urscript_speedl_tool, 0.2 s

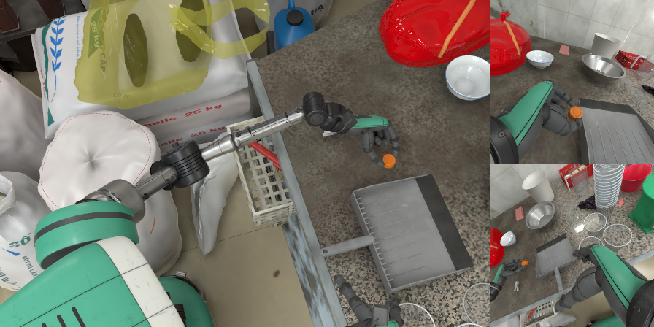R 168 964 146, -7 62 78, 86 44 -27, 96, tips 15 -12 123, 21 106 124, 4 106 125, -13 107 122, -28 104 102. L 276 1148 487, 43 65 -62, -83 1 -57, 16, tips 15 -24 124, 15 -67 126, 6 -44 69, -10 -41 61, -21 -40 55. Camera 2001, -5 92 38, 100 5 0

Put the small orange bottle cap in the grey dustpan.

speedl(in_tool([0.000, 0.000, 0.000, 0.00, 0.00, 0.00]), a=5) # right
rq_move(0) # right
set_thumb([0.000, 0.000, 0.000]) # right
set_index([0.000, 0.000, 0.000]) # right
set_middle([0.000, 0.000, 0.000]) # right
set_ring([0.000, 0.000, 0.000]) # right
set_little([0.000, 0.000, 0.000]) # right
speedl(in_tool([0.168, 0.068, 0.160, -0.26, 0.00, 0.22]), a=5) # left
rq_move(252) # left
set_thumb([0.000, 0.000, 0.000]) # left
set_index([0.000, 0.000, 0.000]) # left
set_middle([0.000, 0.000, 0.000]) # left
set_ring([0.000, 0.000, 0.000]) # left
set_little([0.000, 0.000, 0.000]) # left
